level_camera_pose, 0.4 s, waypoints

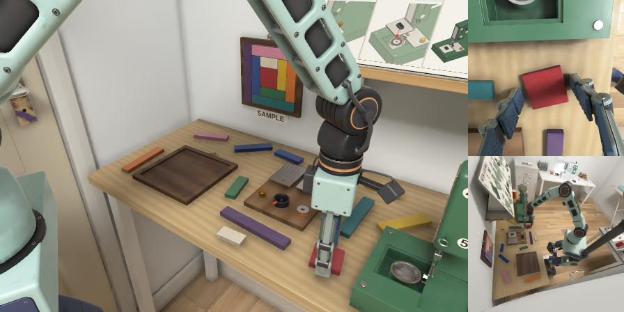R 155 461 441, 1 100 0, -41 1 -91, 70. Base. Camera 1248, -2 51 86, 100 3 0
R539615360501600500459501409070 B500500500

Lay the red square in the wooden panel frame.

R539616360501600500459501409070
